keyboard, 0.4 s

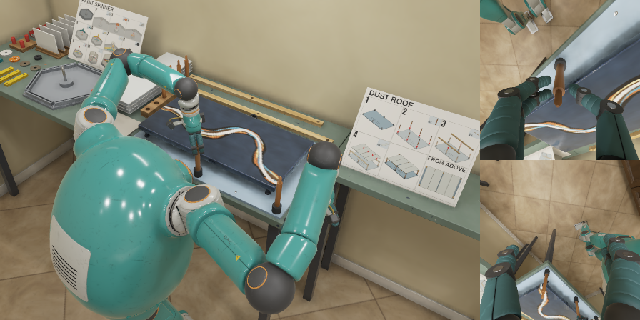R 199 864 745, 0 100 0, -91 0 -42, 126, tips 0 -75 146, 12 74 147, -12 74 147. L -115 1002 1224, 11 99 0, -21 2 98, 25, tips 0 22 145, 12 -21 146, -12 -20 146. Base. Camera 2000, 2 65 76, 100 -3 0

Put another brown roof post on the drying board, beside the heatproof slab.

L> a4 r66 w11 q1
